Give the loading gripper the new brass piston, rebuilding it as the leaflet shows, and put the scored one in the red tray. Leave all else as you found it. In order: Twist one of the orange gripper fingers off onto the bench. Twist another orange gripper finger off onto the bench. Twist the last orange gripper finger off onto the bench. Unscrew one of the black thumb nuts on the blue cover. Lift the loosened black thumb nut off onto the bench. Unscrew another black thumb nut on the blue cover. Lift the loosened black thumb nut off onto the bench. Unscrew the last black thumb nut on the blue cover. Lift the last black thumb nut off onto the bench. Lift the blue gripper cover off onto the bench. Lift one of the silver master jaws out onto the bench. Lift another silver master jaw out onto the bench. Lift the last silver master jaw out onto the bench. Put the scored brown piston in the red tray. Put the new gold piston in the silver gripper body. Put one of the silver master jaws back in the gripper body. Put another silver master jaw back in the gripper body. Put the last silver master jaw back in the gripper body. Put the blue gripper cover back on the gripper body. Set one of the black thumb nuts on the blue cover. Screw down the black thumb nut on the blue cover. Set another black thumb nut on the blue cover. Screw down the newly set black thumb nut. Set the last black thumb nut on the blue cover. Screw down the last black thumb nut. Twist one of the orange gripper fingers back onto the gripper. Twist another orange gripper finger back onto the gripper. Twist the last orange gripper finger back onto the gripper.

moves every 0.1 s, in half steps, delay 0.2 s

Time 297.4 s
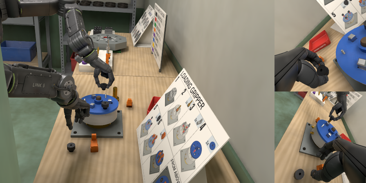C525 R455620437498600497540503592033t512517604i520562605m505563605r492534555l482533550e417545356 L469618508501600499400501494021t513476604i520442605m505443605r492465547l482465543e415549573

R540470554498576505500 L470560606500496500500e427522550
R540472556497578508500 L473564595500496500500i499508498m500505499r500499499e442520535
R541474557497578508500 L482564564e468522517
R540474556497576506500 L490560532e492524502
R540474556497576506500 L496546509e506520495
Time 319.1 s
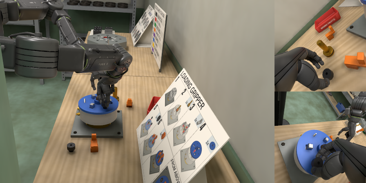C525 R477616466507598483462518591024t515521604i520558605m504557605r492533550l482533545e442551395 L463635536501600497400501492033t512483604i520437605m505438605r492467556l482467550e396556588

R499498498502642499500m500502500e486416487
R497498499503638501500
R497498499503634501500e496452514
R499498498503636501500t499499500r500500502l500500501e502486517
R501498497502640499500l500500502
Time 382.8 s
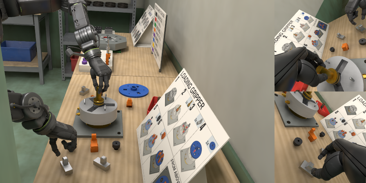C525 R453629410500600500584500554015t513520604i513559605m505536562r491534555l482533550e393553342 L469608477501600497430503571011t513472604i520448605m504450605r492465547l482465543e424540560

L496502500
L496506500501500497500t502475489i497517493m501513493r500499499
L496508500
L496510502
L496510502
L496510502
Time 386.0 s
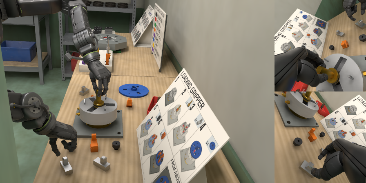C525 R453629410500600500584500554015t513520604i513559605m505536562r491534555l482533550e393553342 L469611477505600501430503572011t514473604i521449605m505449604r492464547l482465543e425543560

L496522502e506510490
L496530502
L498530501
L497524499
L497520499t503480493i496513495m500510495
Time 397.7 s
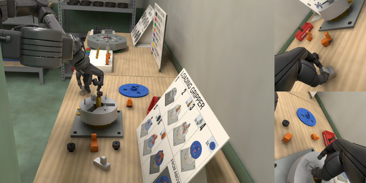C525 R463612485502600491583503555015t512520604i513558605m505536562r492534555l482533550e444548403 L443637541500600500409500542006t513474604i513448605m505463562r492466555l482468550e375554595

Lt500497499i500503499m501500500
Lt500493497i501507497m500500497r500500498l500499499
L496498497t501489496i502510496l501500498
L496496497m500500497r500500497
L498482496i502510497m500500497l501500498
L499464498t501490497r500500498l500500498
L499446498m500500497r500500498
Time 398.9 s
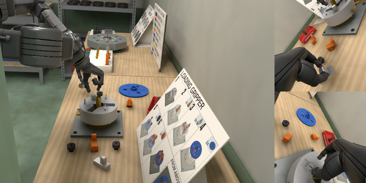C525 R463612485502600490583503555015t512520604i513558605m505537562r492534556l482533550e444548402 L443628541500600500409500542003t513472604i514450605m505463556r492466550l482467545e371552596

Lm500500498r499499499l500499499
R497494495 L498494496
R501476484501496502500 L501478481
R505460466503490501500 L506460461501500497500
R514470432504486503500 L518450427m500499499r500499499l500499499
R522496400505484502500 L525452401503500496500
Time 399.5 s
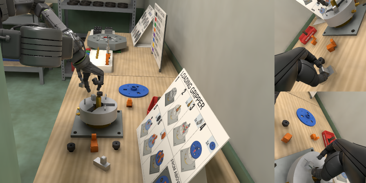C525 R463610484502600491583504556015t512520604i513558605m505537562r492534556l482533550e443546399 L443626540500600500409500542003t513472604i514450605m506463553r491465548l482465543e372552596

R527520380504482503500e458506386 L531456382
R531532373505482502500e449508387 L532458377503498496500
R529534374503484501500e445508396 L532458379
R528534377503484501500e442510406 L530458380501498497500
R528534377504484503500e441506414 L530458380501500497500
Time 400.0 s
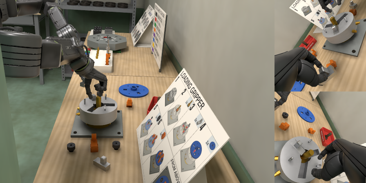C525 R469611463502600494575502566015t512520604i513558605m505537562r492534556l482533550e434546376 L450616518502600502409501541003t513472604i514450605m506462553r491465547l482465543e394550589

R530534376505484502500 L530458380503500496500
R529534374505484502500 L531456378
R529538374503484501500 L529460379501498497500
R528536377503484501500 L530458380500498496500
R529534383503484501500 L529462383t502490497r500499500
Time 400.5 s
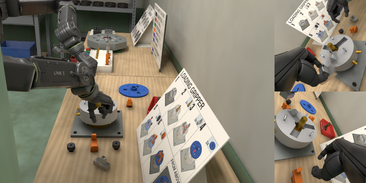C525 R475619436501600498566501575015t512520604i513558605m505537562r492534556l482533550e421548359 L457608492503600503409501541003t513472604i514450605m506462553r491465547l482465543e418546570

R521538407503486501500 L526480391500500496500e561494398
R513542439503488501500e489524492 L522502405501500497500e549504404
R505532470 L515528438e532518431
R502516490 L506546472501500497500e517530464
R498502501 L501554497e505536488
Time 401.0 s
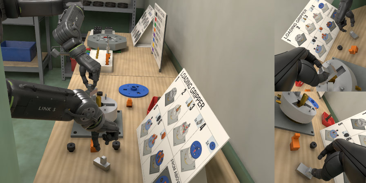C525 R480627416500600500559500581015t512520604i513558605m505537562r492534556l482533550e415552354 L463603470505600504408503540003t514472604i514450605m506462553r492464547l482465543e429545552

L498548505e502532495
L497532504e501520497
hold
hold
L496498502
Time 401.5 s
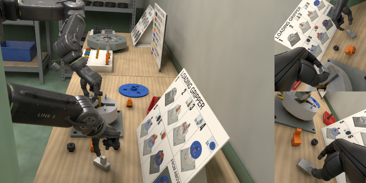C525 R481629414500600500557500582015t512520604i513558605m505537562r492534556l482533550e415552354 L464613466506600505408503540003t514472604i514450605m506462553r492464547l482465543e432552547

hold
hold
hold
R497498504 L497498504
R497498506 L498498505
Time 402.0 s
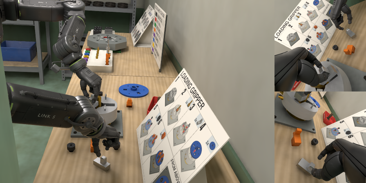C525 R481629414500600500557500582015t512520604i513558605m505537562r492534556l482533550e415552354 L464614466506600505408504540003t514472604i514450605m506462553r492464547l482465543e431552547

L497498506
hold
R497498504
hold
hold
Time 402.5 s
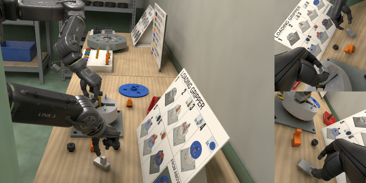C525 R481629415500600500557500582015t512520604i513558605m505537562r492534556l482533550e416552355 L464614467506600505408504540003t514472604i514450605m506462553r492464547l482465543e431552548

L504502503510502506500
L508506503518504513500
L507508501517504511500
L503508501
L498506501
L499504503
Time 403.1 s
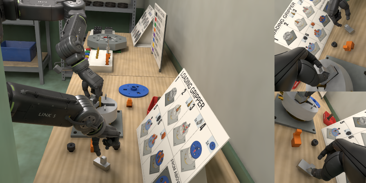C525 R481629415500600500557500582015t512520604i513558605m505537562r492534556l482533550e416552355 L465615467501599512409496541003t514472604i514450605m506462553r492464547l482465543e432550545

L501502502499502498500
L502502499498502496500
L498504501494500492500
L496504505492500489500
L494504505
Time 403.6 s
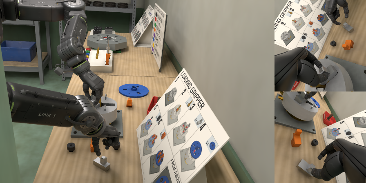C525 R481629415500600500557500582015t512520604i513558605m505537562r492534556l482533550e416552355 L466616467501599513409496542003t514472604i514450605m506462553r492464547l482465543e433551544

L496500505495500496500
hold
hold
L493504504497500490500
L489512506494500480500
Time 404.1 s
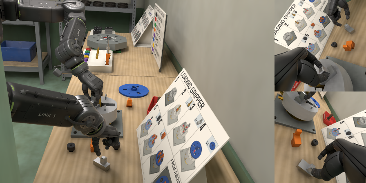C525 R481629415500600500557500582015t512520604i513558605m505537562r492534556l482533550e416552355 L465617467506599509409501542003t514472604i514450605m506462553r492464547l482465543e432553546

L488516504
L492516502496500488500t501493498i500508497
Lt500498499i500503499
Lt500501500i500499500
Lt500501500i501499500
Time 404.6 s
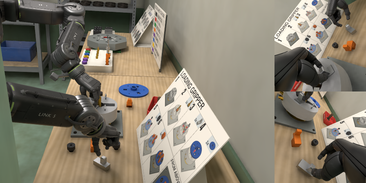C525 R481629415500600500557500582015t512520604i513558605m505537562r492534556l482533550e416552355 L464620467514599506410510542003t514472604i514450605m506462553r492464547l482465543e431556548

Lt500502500i500498500
Lt500503500i500498500
Lt500505500i500495500m500500502r500501501l500501501
Lt500505501i500495500m500501505r500500503l501502502
Li499496500m500502506r500501504l501502504
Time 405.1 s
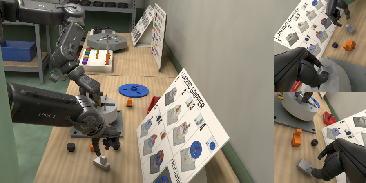C525 R481629415500600500557500582015t512520604i513558605m505537562r492534556l482533550e416552355 L464620467515599506410511542008t513475604i514446605m506462553r492464547l482465543e431557548

Lm500501506l500501503
R496502502 L496496502m500500505r500503504l500501505
R498520501 L496484502t500501500r500501504e502486499
R498540501499500498500t500502500i499498500 L496470502r500501503e502474504
R498546501t500508500i500492500 L499460503
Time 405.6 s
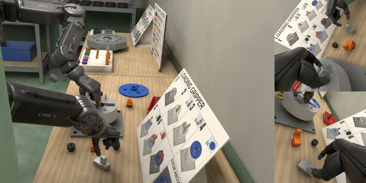C525 R481629415500600500557500582015t512520604i513558605m505537562r492534556l482533550e416552355 L464620467515599506410511542014t513479605i513442605m506464560r492465552l482467547e431557548

R496538502t501503500i500496500 L499458503m500500501r500500501
R496520502t501506499i501494499m500500499r500500499l500500499 L499468503
R496508502t500502500i500497500m500500501r500499500l500499500
Rt500503500i500496500
Ri500501500m500500501l500500501
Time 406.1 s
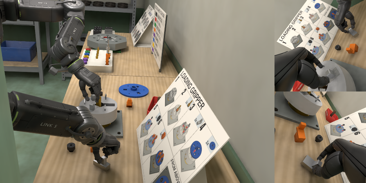C525 R481637415500600500557500582007t513525604i513553605m505537562r492534556l482533550e417556356 L464613468515599506410511542015t513480605i513442605m506464562r492466555l482467550e431552548

Rt500504500i500502500
Rt500502499i500496499m500500499r500501500
Rt500506498i501491498m500500498r500501498l500500499
R497496504t501510497i502486496m500500497r500500497l501500498
R497482504t501511497m500500497
R496466502m500500497r500500498l501500498
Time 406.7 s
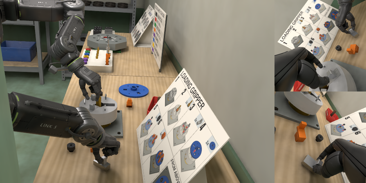C525 R481637415501600500557500582003t513528604i513550605m505537561r492534554l482533549e417556356 L464613468515599506410511542015t513480605i513442605m506464562r492466555l482467550e431552548

R498446501t501512496m500500497r500500498l501500498
R496438502r500500498
R496452502m500500497r500500498l500500498
R497474504
Rm500500497r500500498l500500498
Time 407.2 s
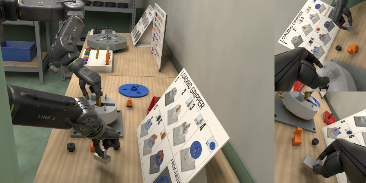C525 R481628415501600500557499582003t513528604i513550605m505537557r492533551l483533547e415552354 L464613468515599506410511542015t513480605i513442605m506464562r492466555l482467550e431552548

hold
hold
Rm500501498r500501498l500501499
Lt499503501i500495501m499500504
Lt499513501i500485501m499496519
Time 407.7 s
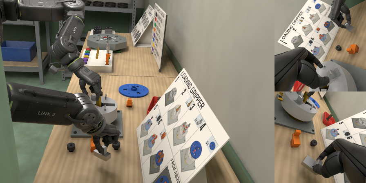C525 R481627415501600500557500582003t513528604i513550605m506537554r492533549l482533545e415552354 L464613468515599506410511542015t513480605i513442605m506464562r492466555l482467550e431552548

Lt500523501i503478501m498476537
Rr499501499l500501499 Lt500526498i505476499m499456538
Lt501519497i505483497m498452523
Li505491497m502469506
R496496502 Lm502484500
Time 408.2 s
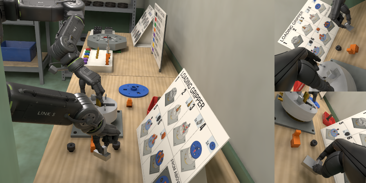C525 R481627415501600500557500582003t513528604i513550605m506538553r492535547l482534544e415552354 L464613468515599506410511542065t513504605i516417606m503435603r492466555l482467550e431552548

Li502496499
R497496504 L497496504500498500500t500494501i501500500m501504500
R497486524500494500500 L502478512499494503500t500488501i500507500m500512500
R497474549501486502500e527490522 L509460529497488504500t499484501i500512500m500512500
R497460581501478502500e540482533 L524470562496484505500t499487500i500511500m500512500
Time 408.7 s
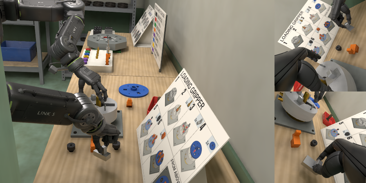C525 R481627416501600500557500582003t513528604i513550605m506538553r491535547l482535543e415552354 L464612468514599506409511541076t513504604i520415606m505417605r492466555l482467550e431551549

R497452601501472502500 L535494592496482505500t500488500i500510500m500512500
R496448613501470502500 L546520614497482504500t500493500i500511500m500511500e461504572
R495446616501468502500 L547530620497482504500t500494500i500506500m500505500e458510567
R495444616501468502500 L549534619497482504500i500504500m500504500e456510566
R494444614503468501500 L546536618496480505500m500501500e456512559
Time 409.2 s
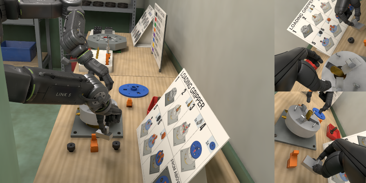C525 R481619433499600501542500591003t513528604i513550605m506538553r491535547l482535543e423549361 L471610484511599505405509530044t513489605i520432606m505433605r492466555l482467550e426549559

R496444613503468501500 L547536620497480504500t500494499i500503499m500504499r500500499l500500499
R496446613503468501500 L547536620497482504500t500499500i500501500m500501500r500500501l500500501
R497446615501468502500 L547536620497482504500i500501500
R496450613501468502500e544492592 L547534620497482504500r500500501
R494470605503466501500e540504594 L546534618497480504500e479510520
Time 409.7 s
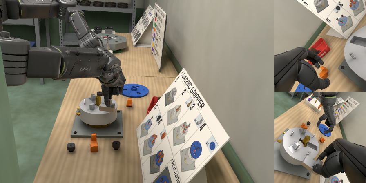C525 R480607460497600501516500599003t513528604i513550605m506538553r491535547l482535543e436547379 L483619512506600504401505515037t512485604i520435605m505436605r492466556l482467550e415552573

R496496590503466501500 L546534618497480504500t500501500e483504516
R495524559503474501500 L547534615496482502500
R497542529503484501500 L548534617496482502500
R498548505502492499500 L547534615497482504500
R496546497 L545532612499482503500
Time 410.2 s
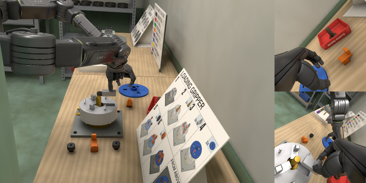C525 R480607478496600501495499600003t513528604i513550605m506538553r491535547l482535543e442550395 L494627538502600501400502501038t512486604i520435605m505436605r492466556l482467550e411554577

R497530495 L540528597499484503500
L531522576498488501500e518512482
R499502498 L520512546500492500500
L508504520
R496498497
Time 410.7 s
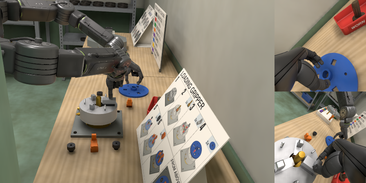C525 R480613478496600502493498600003t513528604i513550605m506538553r491535547l482535543e442554396 L502633558500600499400500491038t512486604i520435605m505436605r492466556l482467550e413557575

hold
hold
hold
hold
L497498495
R497498495 L496498493
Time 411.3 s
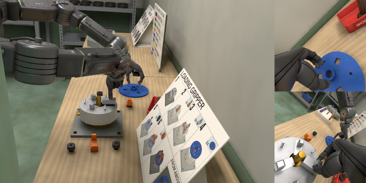C525 R480613478496600502493498600003t513528604i513550605m506538553r491535547l482535543e442554396 L503634558500600500401500490038t512486604i520435605m505436605r492466556l482467550e413557574

L496498493
R497498495
hold
hold
R497498499498500501500
R496502502488500504500
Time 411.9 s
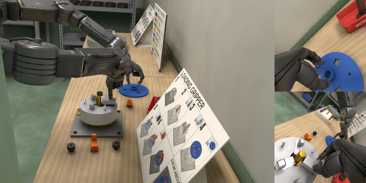C525 R480613477496600502493498600003t513528604i513550605m506538553r491535547l482535543e442555395 L503634558500600500401500490038t512486604i520435605m505436605r492466556l482467550e413557574

R493506504480500508500
R494508505481500508500
R495508503e504490525
R496506502e503498514
hold
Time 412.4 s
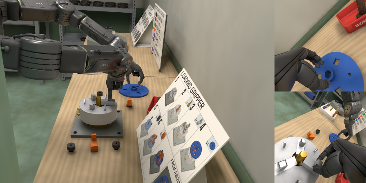C525 R479615478492599492493508599003t513528604i513550605m506538553r491535547l482535543e443553401 L503634558500600500401500490038t512486604i520435605m505436605r492466556l482467550e413557574

R496502502502500499500
R496498502504500500500
R497502499509500500500
R496504493512500498500
R496504493512502496500t502510497r500501500
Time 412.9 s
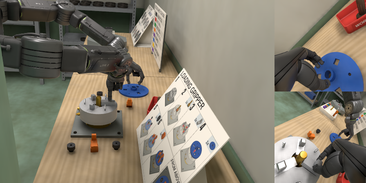C525 R479616479492599493493506600003t513528604i513550605m506538553r491535547l482535543e443553401 L503634558500600500401500490038t512486604i520435605m505436605r492466556l482467550e413557574

hold
hold
hold
hold
hold
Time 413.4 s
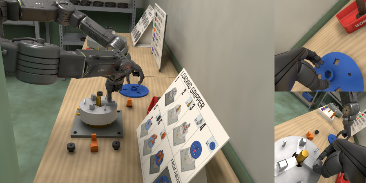C525 R479617478494600499494501600003t513528604i513550605m506538553r491536547l482535543e443555398 L503634558500600500401500490038t512486604i520435605m505436605r492466556l482467550e413557574

R499504494510500502500
R499510489517500502500
R499516489516500501500
R498516492t501508498i502491497
R498510496t500503499i500497499
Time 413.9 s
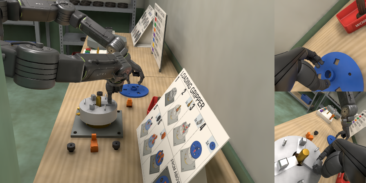C525 R479618477493600506494494600003t513528604i513550605m506538553r491536547l482535543e442559395 L503634558500600500401500490038t512486604i520435605m505436605r492466556l482467550e413557574

Rt500499500i500501500
Rt500498500
Rt500498500i500501500
Rt500497500i500502500
Rt500494500i499506500m500500501r500499501l500500501
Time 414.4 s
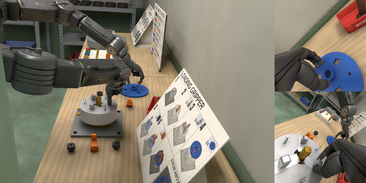C525 R479620477493600507494493600006t513526604i513552606m506538553r491536547l482535543e441560395 L503634558500600500401500490038t512486604i520435605m505436605r492466556l482467550e413557574

Ri500507499m500500502r500498503l500499503
Rm500499506r500499505
Ri500502500m500500505l501498503
R496496497m500500505r500500502l501499503 L496500497
R496484497m500500504r500500502 L497518499
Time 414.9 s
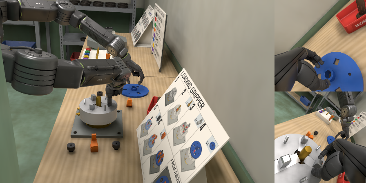C525 R479620477493600507494493600015t513521604i513559605m506537556r492534551l482534546e441560395 L503634558500600500401500490038t512486604i520435605m505436605r492466556l482467550e413557574

R496470497m500500502l500499502 L499536498t500497500i500503500m500503500
R499460498m500500502r500500502l500500502 L499540498t500492500i500508500m500508500
R499458498r500500502e502476499 L498534496500500500500t500497500i500501500m500501500
R497468499 L496518497t501491498i500504499m500504498r500500498l501500499
Rm500499501 Lt500501500i500504500m500504500r500500499
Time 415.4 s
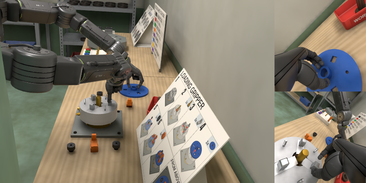C525 R479615477493600507494493600015t513520604i513559605m506537561r492534554l482533549e441558394 L503639558500600500401500490029t512482605i520440605m505440605r492466556l482467550e414560573

hold
Lt500499500i500499500m500500501r500500501
Lt501488498i500502499m500502499r500500499l500500499
Lt502480495i499505498m500505497r500500497l500500498
Lt502478494i499508498m500507497
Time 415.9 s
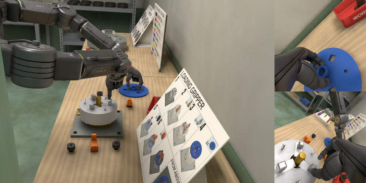C525 R479612477493600507494493600015t513520604i513559605m506536562r492534555l482533550e442555394 L503641558500600500401500490028t512482604i520441605m505441605r492466555l482467549e415561572

L499496498t502479494i499511497m500510496l501500498
L499482498t502480494r500500498l501500498
L499466498r500500498
L497446499r500500498l500500498
L496436497
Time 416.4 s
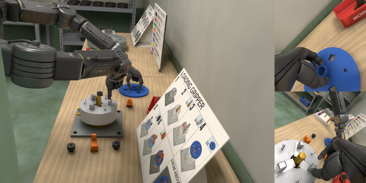C525 R479612477493600507494493600015t513520604i513559605m506536562r492534555l482533550e442556394 L503639558500600500401500490025t513479604i520442605m505441605r492466551l483467546e414561573

L495446498i498510498r500500498l500500498
hold
hold
L498496496
Lr500499499l500499499
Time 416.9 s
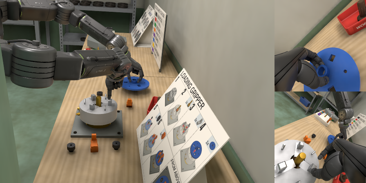C525 R479612477493600507494493600015t513520604i513559605m506536562r492534555l482533550e442555394 L503631558500600500401500490025t513479604i520442605m505441605r492467549l482467544e413557575

hold
Rt500497501i500504501m499500504
Rt499487502i502514502m499503518
Rt500477501i504523501m498521536 Lr499499499l500499500
Rt500474498i504524498m499542538
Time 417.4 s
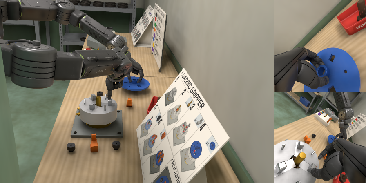C525 R479612477493600507494493600021t513516605i513564607m505536568r492534555l482533550e442555394 L503631558500600500401500490025t513479604i520442605m505441605r492466548l482466543e413557575

Rt500481497i506517497m500549525
Rm502533507
Rm502518500
hold
R498498496500502500500t500506501i500498501m500497500 L496492497
